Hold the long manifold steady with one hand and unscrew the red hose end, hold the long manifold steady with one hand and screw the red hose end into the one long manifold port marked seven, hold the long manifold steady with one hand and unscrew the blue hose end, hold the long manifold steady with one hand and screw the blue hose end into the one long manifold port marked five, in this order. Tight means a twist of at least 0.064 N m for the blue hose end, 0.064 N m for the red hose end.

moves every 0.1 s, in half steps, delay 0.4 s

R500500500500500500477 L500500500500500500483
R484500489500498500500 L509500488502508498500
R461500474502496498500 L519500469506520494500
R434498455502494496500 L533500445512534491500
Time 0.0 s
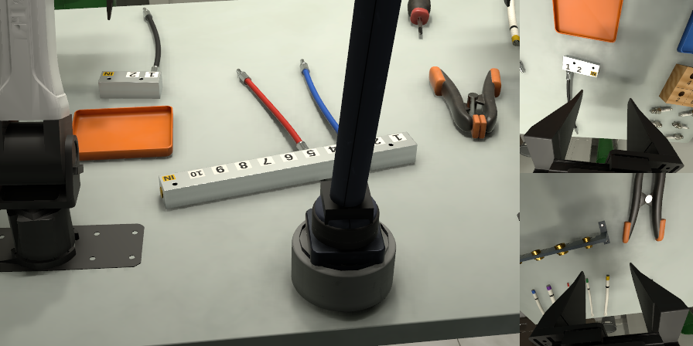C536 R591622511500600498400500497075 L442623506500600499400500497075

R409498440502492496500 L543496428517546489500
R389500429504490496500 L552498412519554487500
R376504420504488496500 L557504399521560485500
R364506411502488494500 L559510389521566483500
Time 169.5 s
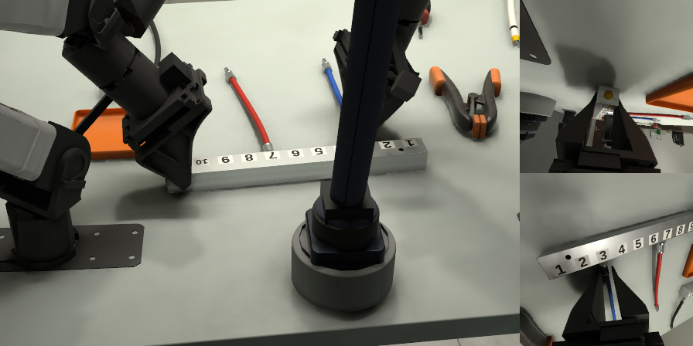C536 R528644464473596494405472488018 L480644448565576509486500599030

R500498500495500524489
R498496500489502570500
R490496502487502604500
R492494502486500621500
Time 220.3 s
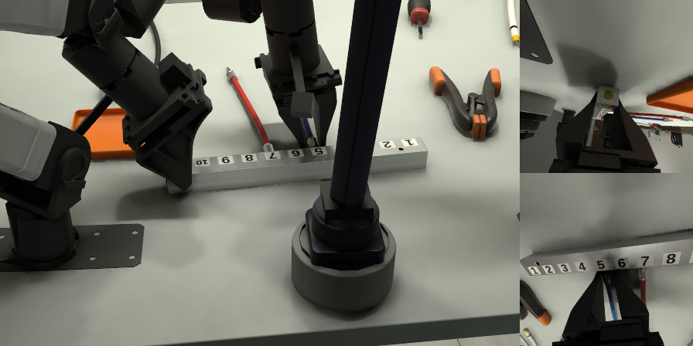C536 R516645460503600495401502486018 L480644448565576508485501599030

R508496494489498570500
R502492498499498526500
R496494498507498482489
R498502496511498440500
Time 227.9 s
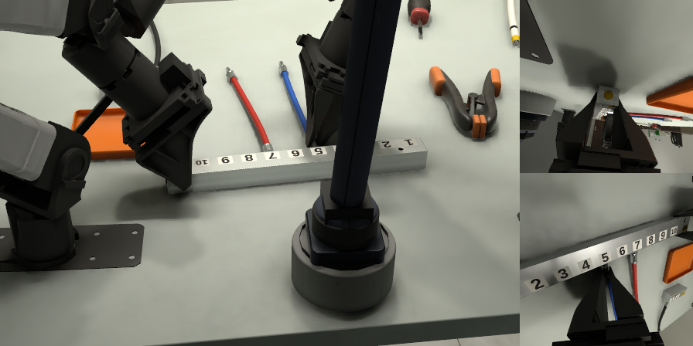C536 R515644461465593492407464488010 L480644448565576509485501599030

R500502494493498518510
R498500494487498561508
R496494496485500595500
R496484504484502621500
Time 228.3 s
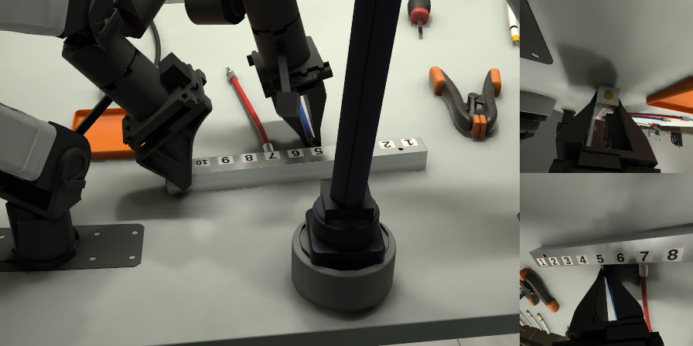C536 R516645461527596501405527487010 L480644448565576509485501599030

R496482506484500633500
R500484500484500633500
R504488496482500623500
R508492494485498597500
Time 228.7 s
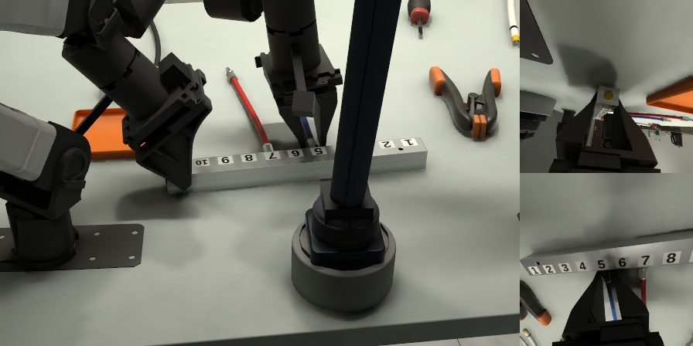C536 R516645460503600495401502486018 L480645448565576508485501599030

R508494494491498570500
R502494498499498526500
R496498498507498484489
R498506494511498440500
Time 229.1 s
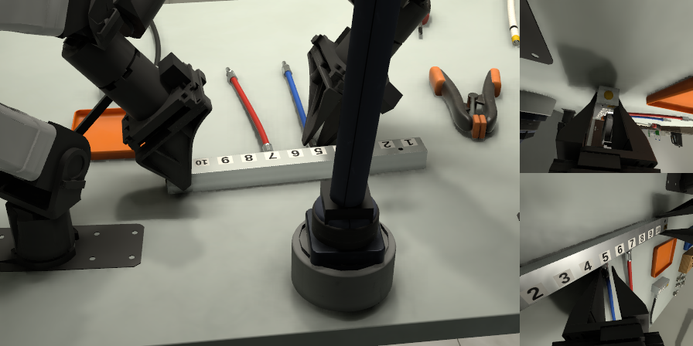C536 R515643462432572487428431492018 L480644448565576508485501599030

R502510492512498406500
R504510490518498381500
R507512488520498365500
R509512488519496363496
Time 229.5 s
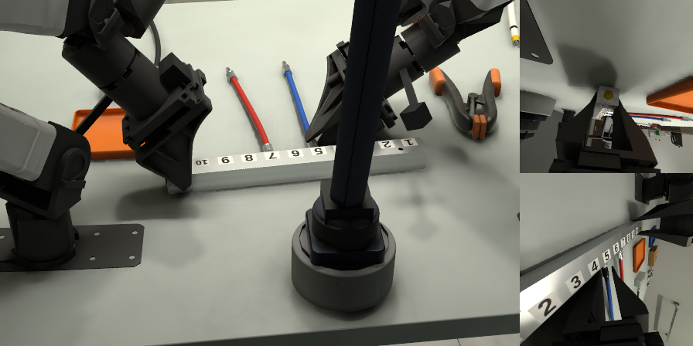C536 R515642462417554485446416492016 L480644448565576509485501599030

R511510488518496371500
R511508488515496397504
R509506488510498426500
R504504490501498474500
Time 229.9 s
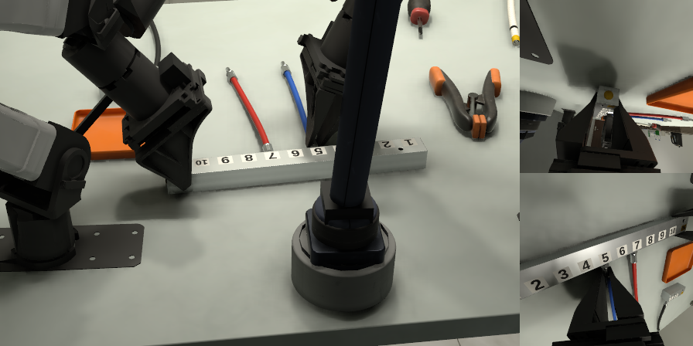C536 R515644461455589491412454489010 L480644448565576509485501599030

R500502492493498518510
R498500492487498561508
R496494498483500595500
R496484506482502621500
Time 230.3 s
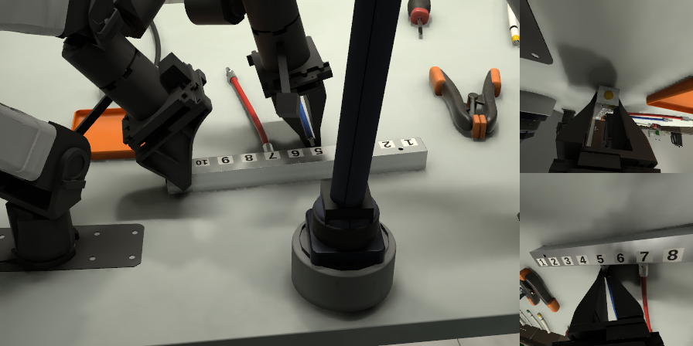C536 R516644461527596502405527487010 L480644448565576509485501599030

R496480506484500635500
R500484500484500633500
R502488496484498621500
R504496496485500597500
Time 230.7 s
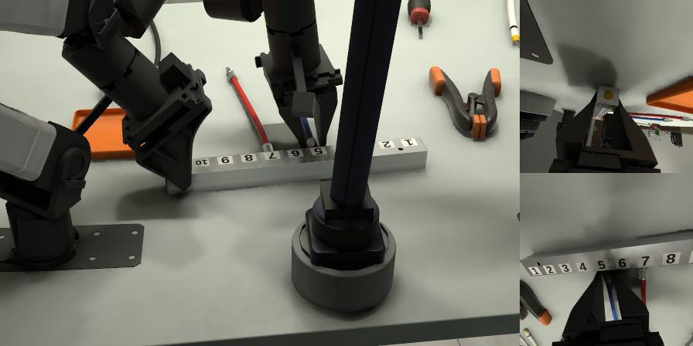C536 R516645460503600495401502486018 L480645448565576508485502599030

R506498496489498572500
R504498498492498544500
hold
R504502496
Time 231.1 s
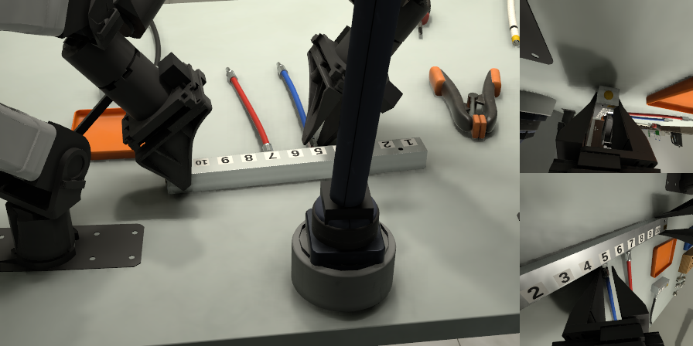C536 R515643462432573487428431492018 L480645448565576508485501599030

hold
R502504498500500496489
R498500498505500484500
R496496498510500464500
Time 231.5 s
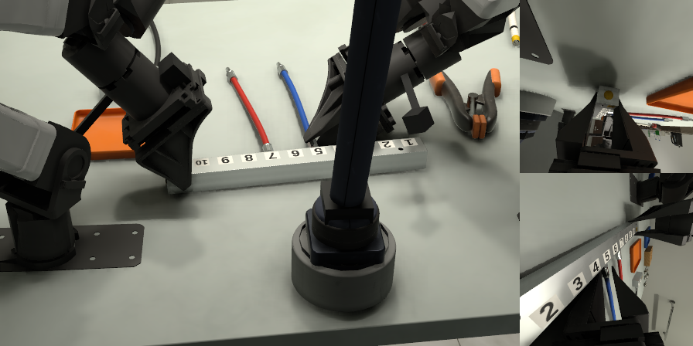C536 R515642462413546484454411494018 L480644448565576509485501599030

R496498498515500435500
R500502496517498405500
R502508494520498381496
R506510492520498367500
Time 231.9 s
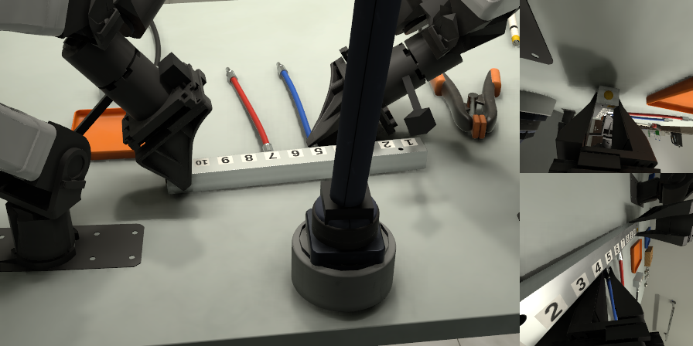C536 R516643461414548483452412494011 L480644448565576509485501599030

R508510492520498365500
R510510492520496373500
R510508492515496395500
R508506492512496424500
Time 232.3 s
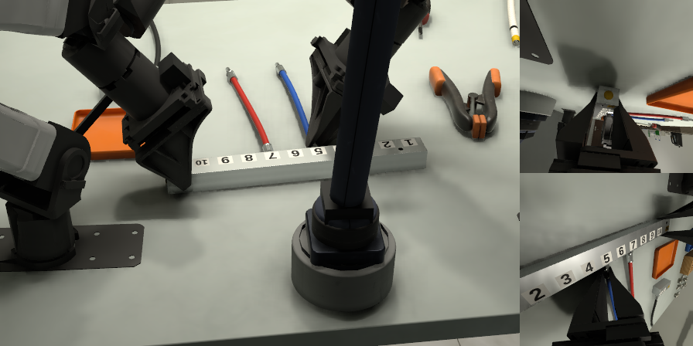C536 R515644461447584489417446489010 L480644448565576508485501599030

R504502494503498472500
R500500496495498520510
R496498496489498564508
R494496496485498595500
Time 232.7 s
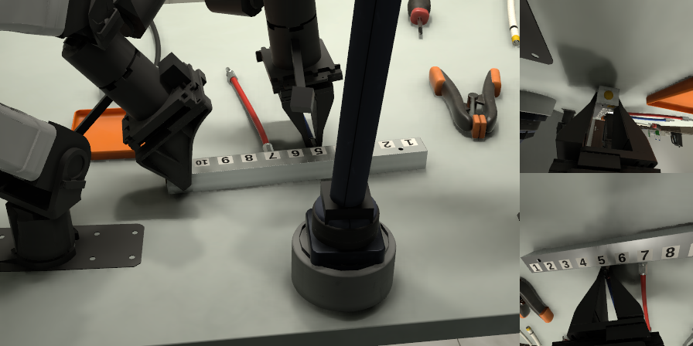C536 R516645461517598499402517487010 L480644448565576509485501599030

R494488502482500621500
R496484504482500635500
R500482502484500635500
R504486496484500623500
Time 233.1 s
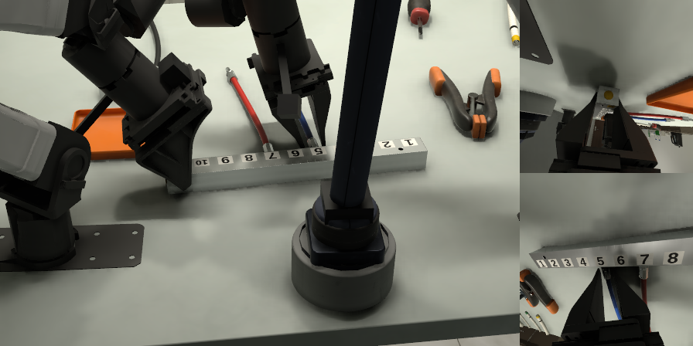C536 R517645461517599498402517486018 L480644448565576509485501599030

R506492496485498599500
R508496494489498572500
R502494496499498528500
R496494498507498484489
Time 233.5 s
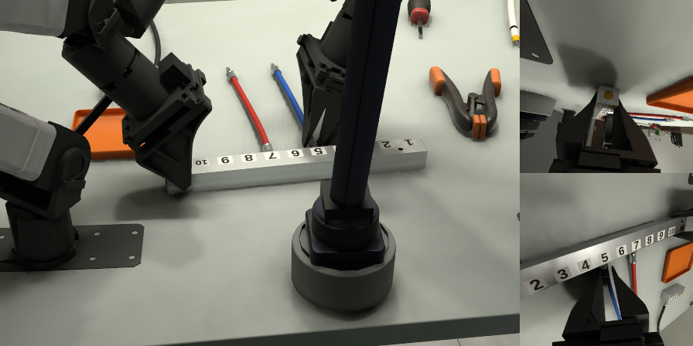C536 R515643462446583489417445490018 L480644448565576509485501599030

R498500496511498440500
R500506494515498405500
R504510492518498379500
R508508490520498365500
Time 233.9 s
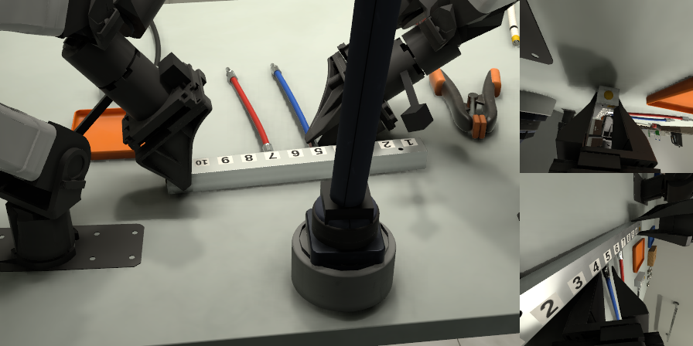C536 R515642461415550484450414493018 L480644448565576509485501599030

R510508490520498365500
R510506490518498373500
R510504490515498397496
R508502490509498426500
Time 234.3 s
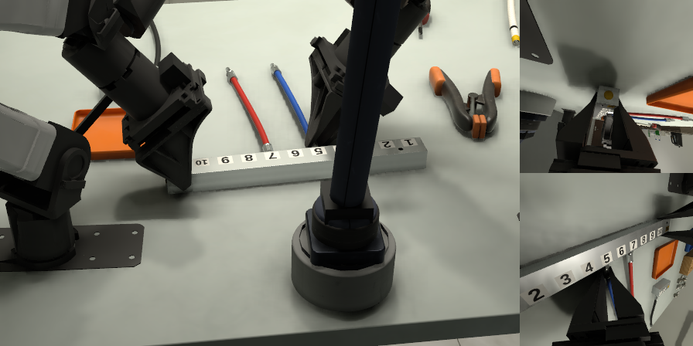C536 R515644461447584489417446489010 L480644448565576509485501599030

R504500492503498474500
R500498494495498520510
R496498494489498562508
R494494494483498595500
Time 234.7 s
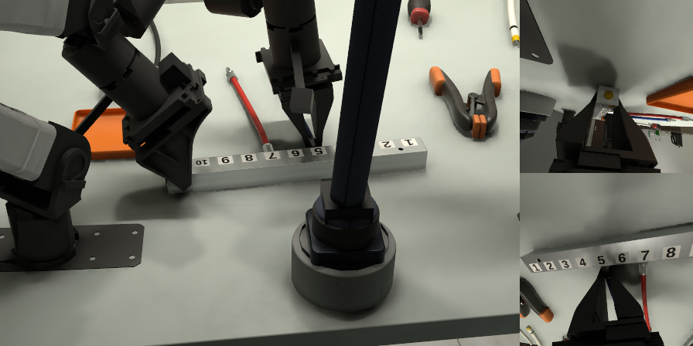C536 R516645461518598499402518487010 L480644448565576509485501599030

R496490496480496621500
R498484498482496633500
R500484498482498635500
R502484496484500623500
